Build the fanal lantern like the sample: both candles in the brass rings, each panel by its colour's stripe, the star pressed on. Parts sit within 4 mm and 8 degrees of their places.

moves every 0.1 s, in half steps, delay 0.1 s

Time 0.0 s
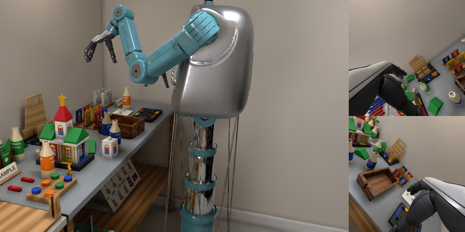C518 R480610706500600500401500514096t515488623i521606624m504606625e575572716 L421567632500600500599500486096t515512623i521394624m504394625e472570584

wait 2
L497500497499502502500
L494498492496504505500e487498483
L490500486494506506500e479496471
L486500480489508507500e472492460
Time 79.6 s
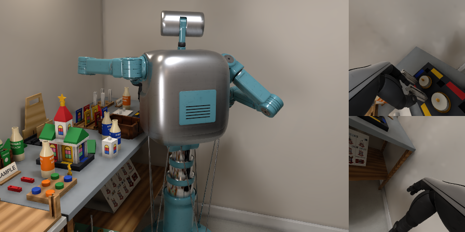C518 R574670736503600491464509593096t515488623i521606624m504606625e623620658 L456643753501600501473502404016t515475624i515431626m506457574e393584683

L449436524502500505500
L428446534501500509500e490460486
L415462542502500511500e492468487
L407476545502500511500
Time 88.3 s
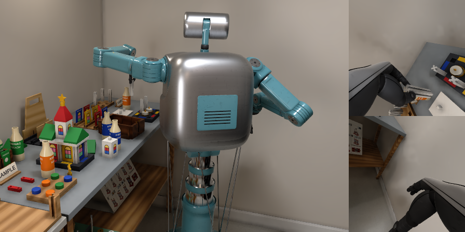C518 R609670711502600491476509597096t515488623i521606624m504606625e647620627 L442619761477597507462498407005t515468624i516440625m506455563e413570670

L539512408481490493500
L535542419480488491500e487502476
L527568435480488491500
L517574459484492492500
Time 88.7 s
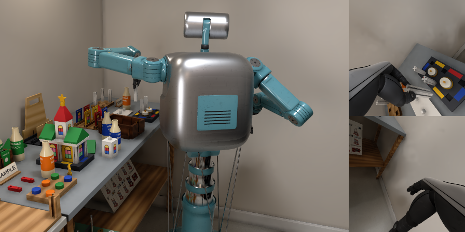C518 R609670711502600491476509597096t515488623i521606624m504606625e647619627 L448624745482598495469489406005t515468624i516440625m506455563e410570665

L509568480489494496500
L505554491
L501540496
L501526498
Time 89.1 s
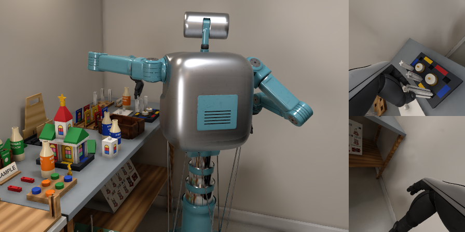C518 R609670711502600491476509597096t515488623i521606624m504606625e647619627 L450638741484598487472483405005t515468624i516440625m506455563e410575665

L500516500
L500508500
hold
hold
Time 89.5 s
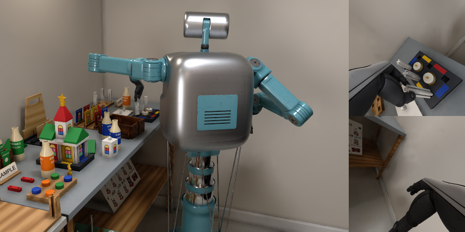C518 R609670711502600491476509597096t515488623i521606624m504606625e647619627 L450641740484598487472483405005t515468624i516440625m506455563e410576665

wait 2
L500502500501500498500
L500504500
L500506500
L499508502
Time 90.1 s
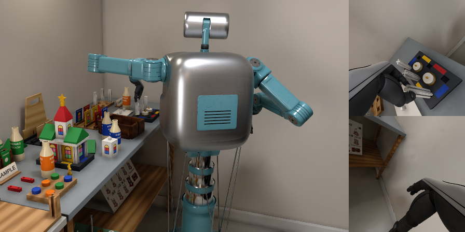C518 R609670711502600491476509597096t515488623i521606624m504606625e647619627 L450642740485598488472484405005t515468624i516440625m506455563e410577665

L499508502
hold
L496502501
L497500501501500503500
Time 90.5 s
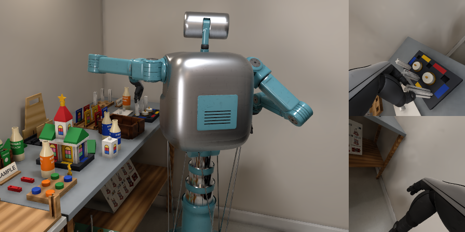C518 R609670711502600491476509597096t515488623i521606624m504606625e647619627 L450643741485598488472484405005t515468624i516440625m506455563e410577665

L504500499502500507500
L513500498504502512500
L516502497503502514500
L514502497503502514500e510492519
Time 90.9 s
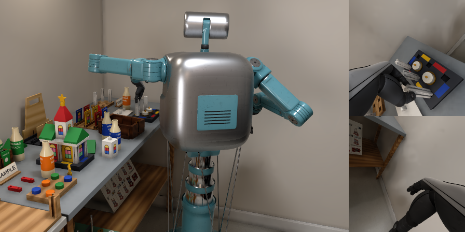C518 R609670711502600491476509597096t515488623i521606624m504606625e647619627 L451643740478597490472484405005t515468624i516440625m506455563e411577667

L511500498503502514500
L508500501
L504500501501500503500
L499502496507498498500
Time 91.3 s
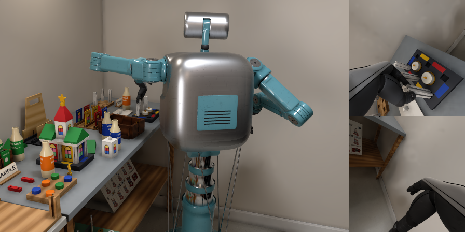C518 R609670711502600491476509597096t515488623i521606624m504606625e647620627 L453643740472596492472484405005t515468624i516440625m506455563e412576669

L500502489511500498500
L498504487512500496500
L496506488512500496500
L495506490512500496500
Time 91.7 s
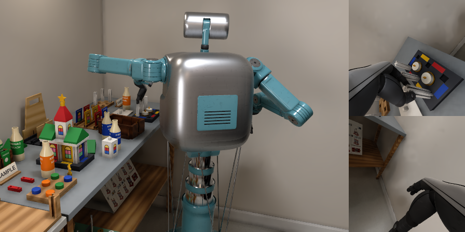C518 R609670711502600491476509597096t515488623i521606624m504606625e647620627 L453644738474597500472493404005t515468624i516440625m506455563e409578664

L498506489510500497500
L498506489510500497500
L497506490510500497500
L498504493507500498500
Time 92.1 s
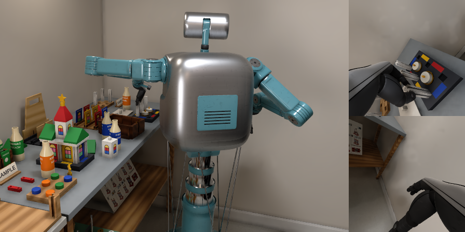C518 R609670711502600491476509597096t515488623i521606624m504606625e647620627 L452645737476597506472500404005t515468624i516440625m506455563e407580660

hold
hold
Lt501492498
Lt500497499i500504498
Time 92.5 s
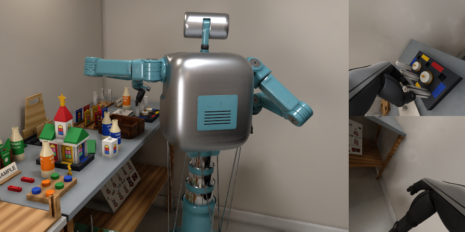C518 R609670711502600491476509597096t515488623i521606624m504606625e647620627 L452645736476597508472502404005t515468624i516440625m506455563e407581658

Lt500501500i500499500
hold
Lt500501500i500498500
Lt500502500i500498500
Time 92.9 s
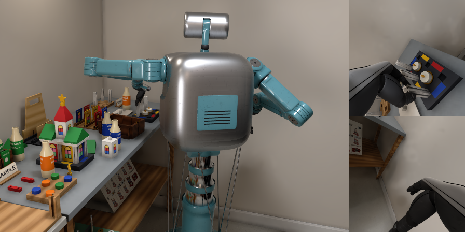C518 R609670711502600491476509597096t515488623i521606624m504606625e647620627 L452645736476597508472502404008t515470624i516439626m506455563e407580658

Lt500504500i499496500
Lt500506500i499493500m500501505
Lt500504500i500494500
Lm500501508
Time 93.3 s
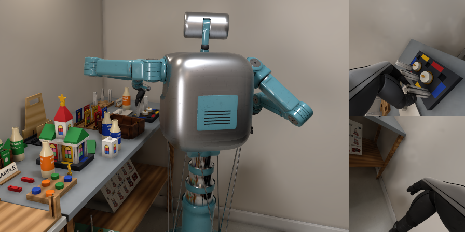C518 R609670711502600491476509597096t515488623i521606624m504606625e647620627 L452645736476597508472502404014t515474624i515433625m506456565e407580658

hold
Lm500499504
Lm500500502
L500492500m500500502
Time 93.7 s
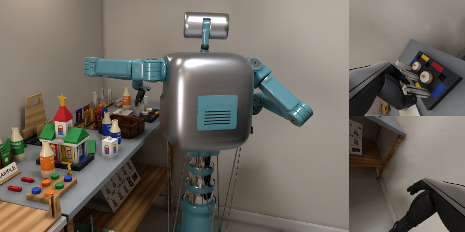C518 R609670711502600491476509597096t515488623i521606624m504606625e647620627 L452645736476597508472502404017t515475624i515431626m506456571e407580658

L500480500m500500502
L500458500m500500502
L500436500
L500420500e496462492
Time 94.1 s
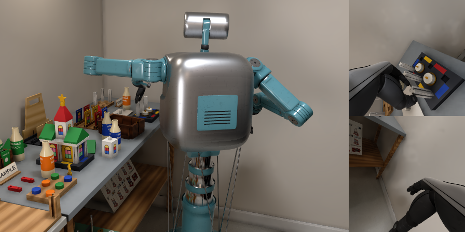C518 R609670711502600491476509597096t515488623i521606624m504606625e647620627 L452639736476597509472502404016t515475624i515431626m507457573e406579658

L500416500e498460493
L501434498
L500456500500500500500
L500478500
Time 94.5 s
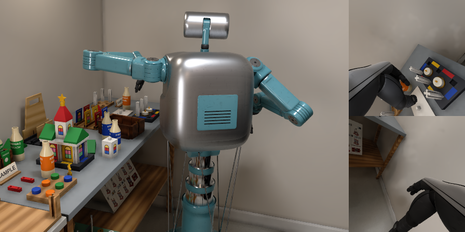C518 R609670711502600491476509597096t515488623i521606624m504606625e647619627 L452624736476597509472502404016t515475624i515431626m507457574e406572656

L500492500
hold
hold
hold
B505501500
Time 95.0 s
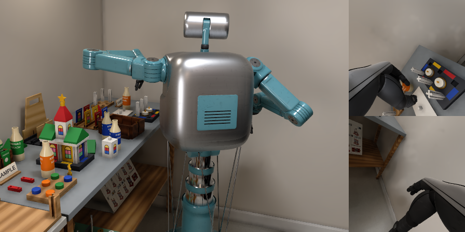C518 R609670711502600491476509597096t515488623i521606624m504606625e647619627 L452622736476597509472502404016t515475624i515431626m507457574e406571656

B517501500
B531502500
L497504508 B543503500
B552504499
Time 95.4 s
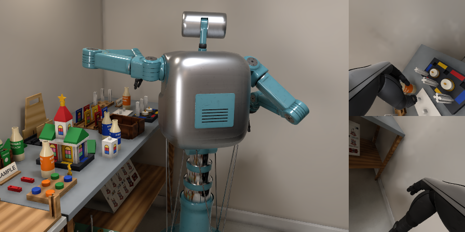C518 R605670722502600491476509597096t515488623i521606624m504606625e643619639 L448622748476597509472502404016t515475624i515431626m507457574e402571668

B557505499
B557505500
B553504500
B546503500
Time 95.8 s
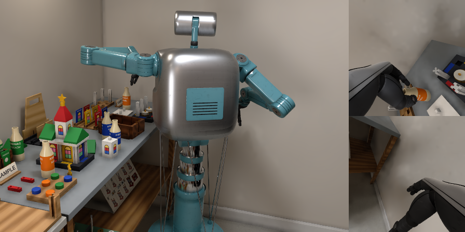C518 R598670744502600491476509597096t515488623i521606624m504606625e637619657 L441622769477597509472502404016t515475624i515431626m507457574e396571686

B536502499
B523502499
hold
hold
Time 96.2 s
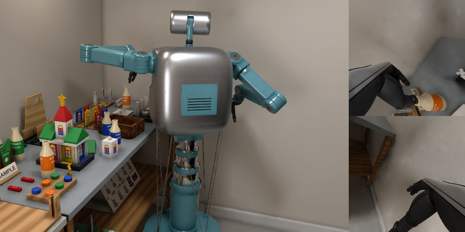C518 R594670758502600491477510597096t515488623i521606624m504606625e632619673 L437622783477597508472502404016t515475624i515431626m507457574e391571703

hold
hold
hold
hold
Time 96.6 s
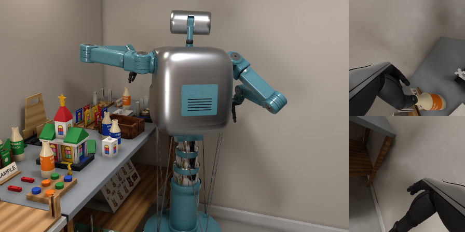C518 R594670756502600491477509597096t515488623i521606624m504606625e632619673 L437622782476597509472502404016t515475624i515431626m507457574e391571702

hold
hold
hold
L488500509
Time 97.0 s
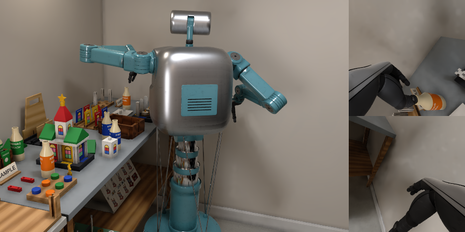C518 R594670757502600491477509597096t515488623i521606624m504606625e632619673 L437622782476597509472502404016t515475624i515431626m507457574e391571702

L475500517
L451502531499500497500
L431504545498500493500
L414508556495500485500
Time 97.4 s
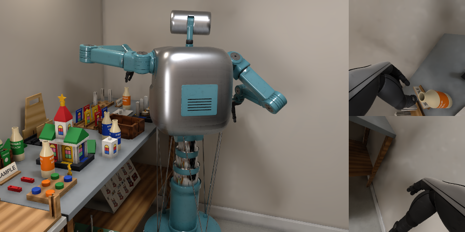C518 R594670757502600491477509597096t515488623i521606624m504606625e632619673 L430622787478597508472501404016t515475624i515431626m507457574e390571702

L408510561494500481500
L407518562493500478500
L409528559493500478500
L420538552495500483500
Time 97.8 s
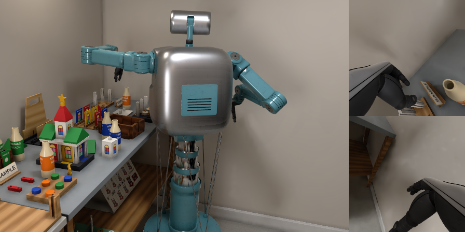C518 R594670757502600491477509597096t515488623i521606624m504606625e632619673 L409626801494600502472500404016t515475624i515431626m507457574e392575707

L436546543498500489500
L458548528
L476542515
L490530505
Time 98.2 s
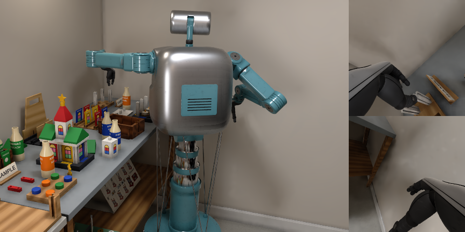C518 R594670757502600491477509597096t515488623i521606624m504606625e632619673 L400635808500600500472500404016t515475624i515431626m507457574e396579714

L496520501e502500507
L497508501500500500500e501496503
L500502500
hold
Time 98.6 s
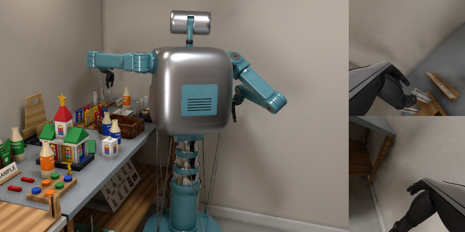C518 R594670757502600491477509597096t515488623i521606624m504606625e632619673 L399638808500600500472500404016t515475624i515431626m507457574e397581715

hold
hold
hold
L498510499500498500500
L498520499498496499500
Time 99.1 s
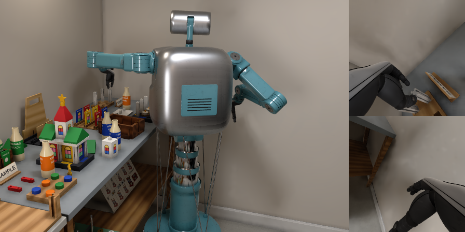C518 R594670757502600491477509597096t515488623i521606624m504606625e632620673 L399638808500600500472500404016t515475624i515431626m507457574e397581715

L499530497498496499500
L500532500
L500526500500498500500
L500518500
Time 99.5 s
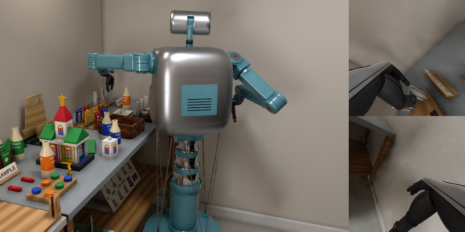C518 R594670757502600491477509597096t515488623i521606624m504606625e632620673 L399645808500600499474499403016t515475624i515431626m507457574e397583715

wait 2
L500500500
hold
Lt500498501i500503500
Lt500496501i500505500
Lt500496500i500505500
